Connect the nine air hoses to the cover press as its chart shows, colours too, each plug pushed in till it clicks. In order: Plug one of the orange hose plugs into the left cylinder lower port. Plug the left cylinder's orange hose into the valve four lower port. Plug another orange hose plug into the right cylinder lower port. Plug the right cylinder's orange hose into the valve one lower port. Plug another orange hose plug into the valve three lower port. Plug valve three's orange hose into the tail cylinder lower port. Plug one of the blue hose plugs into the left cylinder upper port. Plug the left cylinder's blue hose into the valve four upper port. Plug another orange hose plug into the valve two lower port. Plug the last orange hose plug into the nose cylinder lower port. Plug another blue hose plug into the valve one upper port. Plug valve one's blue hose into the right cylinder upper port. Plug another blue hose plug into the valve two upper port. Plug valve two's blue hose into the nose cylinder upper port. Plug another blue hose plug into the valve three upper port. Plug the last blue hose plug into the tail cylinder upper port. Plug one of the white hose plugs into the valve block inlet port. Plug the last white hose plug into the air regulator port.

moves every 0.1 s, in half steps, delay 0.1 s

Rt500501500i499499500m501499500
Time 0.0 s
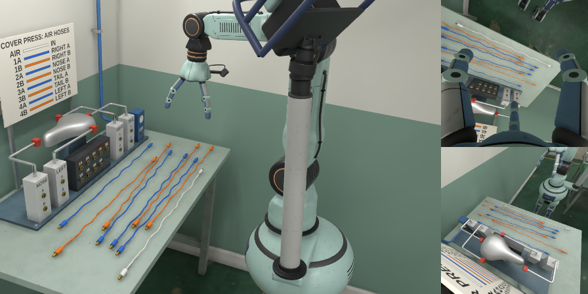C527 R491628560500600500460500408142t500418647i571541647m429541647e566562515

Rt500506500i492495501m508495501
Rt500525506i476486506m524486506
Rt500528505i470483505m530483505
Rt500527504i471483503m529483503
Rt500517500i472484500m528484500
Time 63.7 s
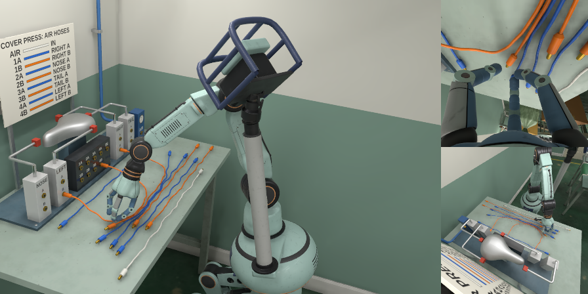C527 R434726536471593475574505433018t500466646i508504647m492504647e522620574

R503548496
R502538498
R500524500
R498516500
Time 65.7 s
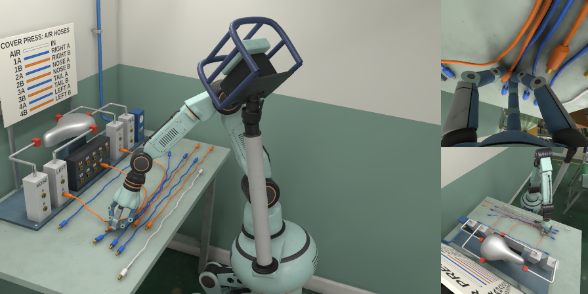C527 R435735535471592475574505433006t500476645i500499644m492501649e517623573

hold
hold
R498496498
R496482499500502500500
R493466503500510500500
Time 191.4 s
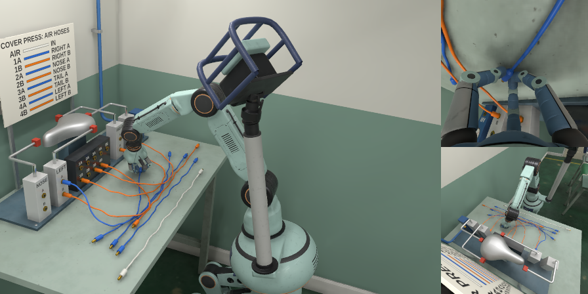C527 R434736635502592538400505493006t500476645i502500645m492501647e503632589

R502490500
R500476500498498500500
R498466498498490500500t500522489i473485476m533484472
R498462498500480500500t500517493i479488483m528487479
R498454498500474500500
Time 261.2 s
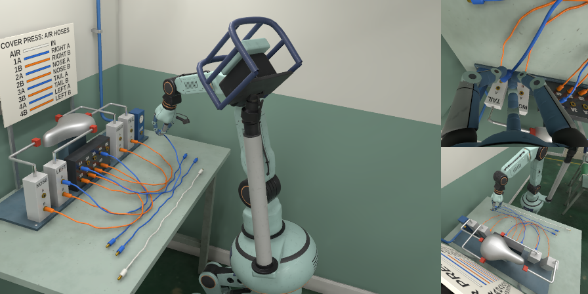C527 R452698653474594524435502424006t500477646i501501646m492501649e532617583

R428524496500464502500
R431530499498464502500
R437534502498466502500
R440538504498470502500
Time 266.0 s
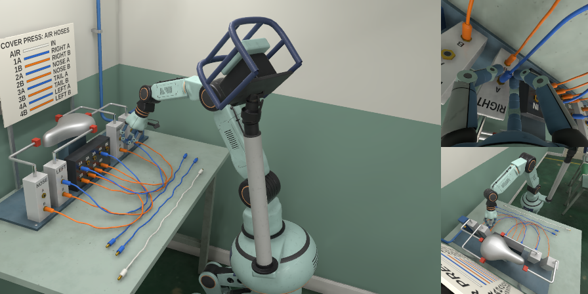C527 R419711654458590507482500402014t500470647i506503648m493503648e511630599

R508502501502490512500t500505500
R504500503503494509500t500505500
R502500500t500505500
Rt500505500
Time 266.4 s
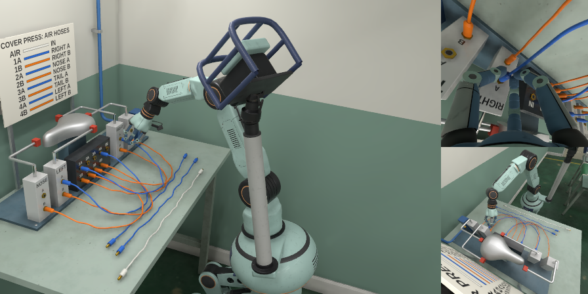C527 R421711654450587506488500401009t500477647i506503648m493503648e515628598

Rt500505500
R500500502t500505500
Rt500503500
R498500502t500506497i489495494m511494494
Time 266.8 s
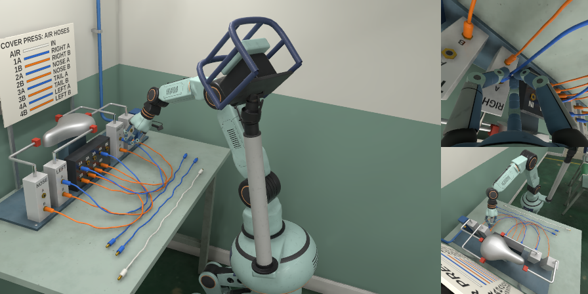C527 R421711654450587506488500401006t500482647i507503648m493503648e515627598

R493500503t500506497i488494494m512494494
R487500504
R481500505
R479500505
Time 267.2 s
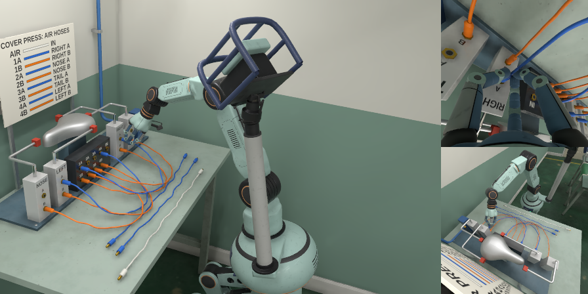C527 R420711655451587506487500401004t500483646i507502648m496503648e514628598

R477500504
R475500506
R475500506
hold
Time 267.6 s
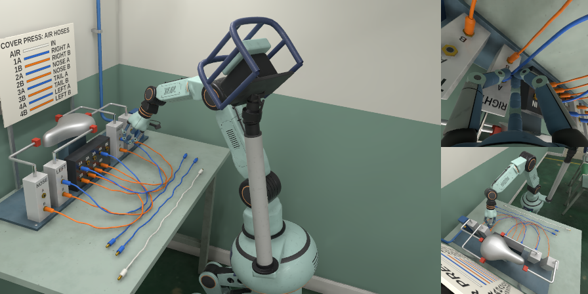C527 R419711655451587506487500401004t500484645i508502649m497505648e513629599

hold
R494502499
R507502497
R507502497
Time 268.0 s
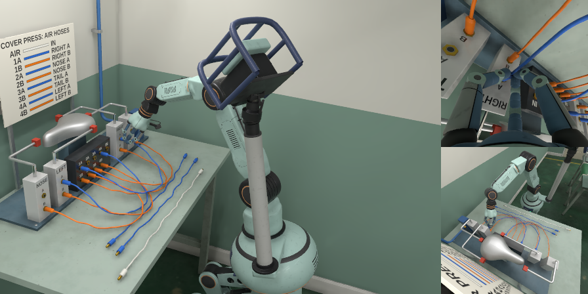C527 R419711655451587506487500401004t500483646i507502649m496504648e513629599

hold
hold
hold
Rt500480500i500503498m497501499
Rt500478498
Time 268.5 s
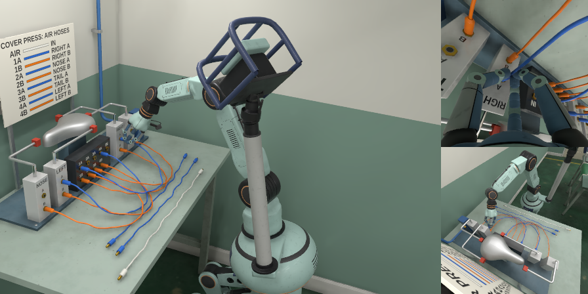C527 R419711655450587506488500401003t500483646i507501649m496503648e514628598

Rt500480496
Rt500490499
Rt500500502
Rt500504503
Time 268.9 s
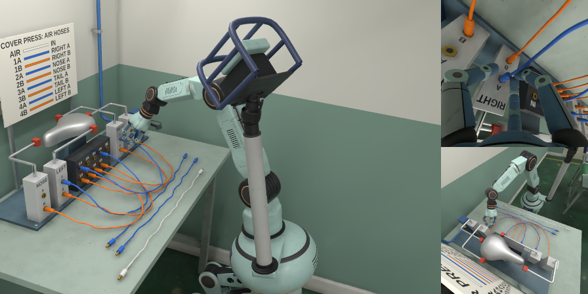C527 R420711655451587506488500401021t500461644i507504647m492504647e514628598

Rt500505502
hold
hold
hold
R505492497
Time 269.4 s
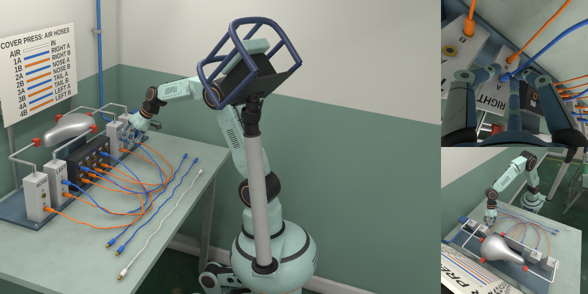C527 R420711655451587506488500401018t500466646i507504647m492504647e514628598

R511482494
R521476495500506500500
R529476499500512500500
R536476500500522498500
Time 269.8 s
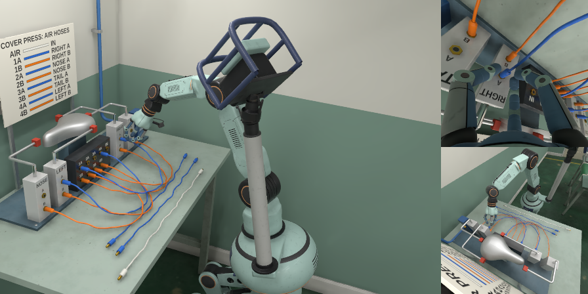C527 R423707654451587508485500401018t500466646i507504647m492504647e516626596

R542480505499532496500
R543486509499534496500
R544492513501536496500
R546494514501536496500
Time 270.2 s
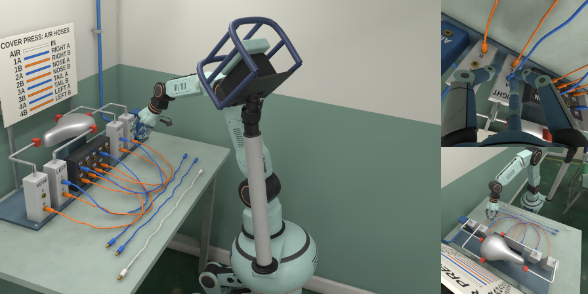C527 R432703656455588518462500407018t500466646i507504647m492504647e523622591

R544498513499534496500
R544500517499536496500
R543502519501536496500
R544506517499536496500
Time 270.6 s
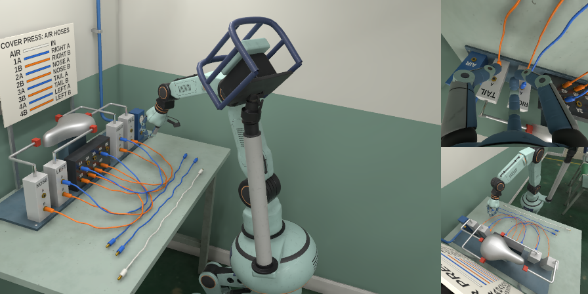C527 R442703660464589529439501421018t500466646i507504647m492504647e527620588

R543508519499536496500
R541510519499536496500
R540512519499536496500
R540514519498536498500
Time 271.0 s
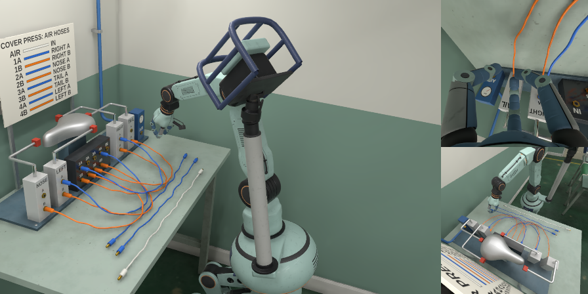C527 R452705664475590536420502440018t500466646i507504647m492504647e528619586

R541516519498536498500
R541518519499536496500
R538520518497536495500
R536524518496536497500
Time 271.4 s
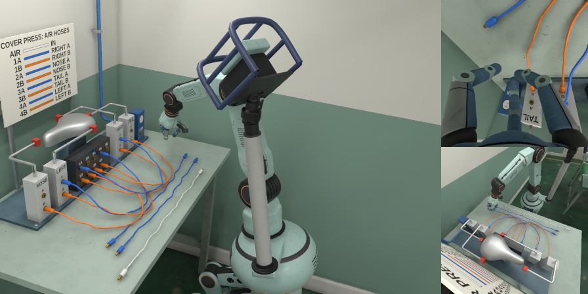C527 R461708669488591540407503464018t500466646i507504647m492504647e528619587

R536526518498534498500
R536528518498536498500
R534530518496536497500
R530534515496536497500
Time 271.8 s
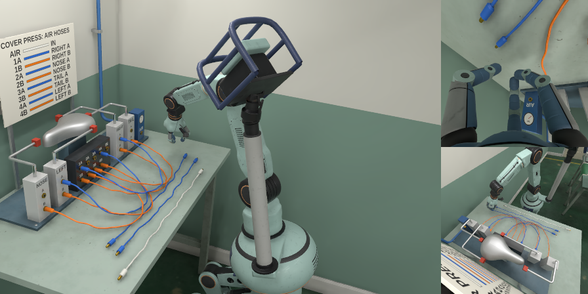C527 R469714673500592539401504491018t500466646i507504647m492504647e525621590

R528534513498534500500
R522530512498530500500
R519526509498524500500
R513524506
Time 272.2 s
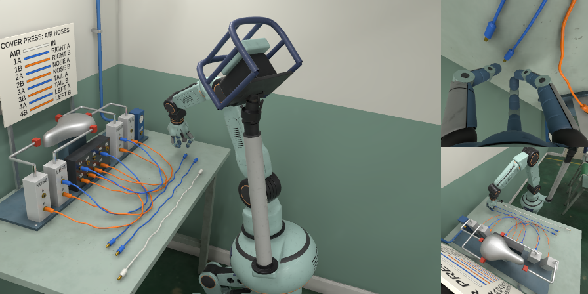C527 R475721676510593536401505515018t500466646i507504647m492504647e522623595

R510518504500504500500
hold
R500502500
hold
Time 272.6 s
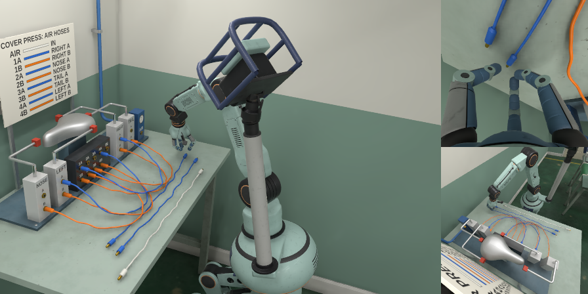C527 R477724676511593536402505519018t500466646i507504647m492504647e521624597

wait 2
R500516502
R499534504500502498500
R499544506
R499546504
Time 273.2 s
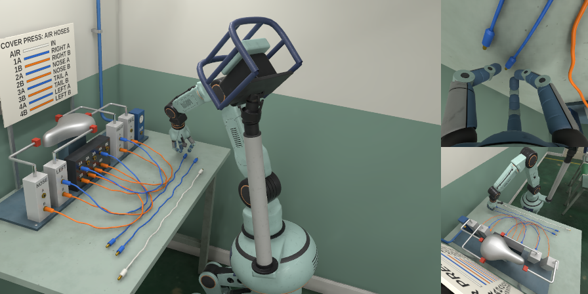C527 R477728677512593536402505519018t500466646i507504647m492504647e519626598

R502536500
R502524498
R500512500
Ri504502502
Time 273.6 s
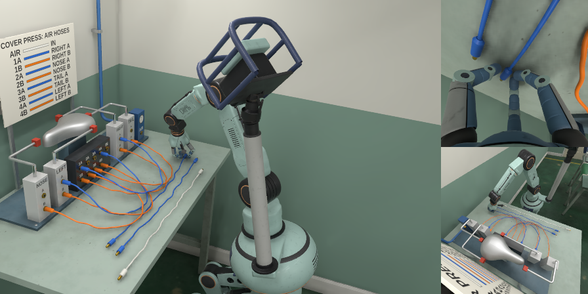C527 R477736677512593536402506519017t500466646i505503645m491504647e516628601

Ri507503504m502500499
Rt500501500i510505506
Rt500502500i513507507
Rt500501500i516508508
Ri518509508
Rt500499500i520510508
Rt500505500i499499501m506498499
Rt500505500
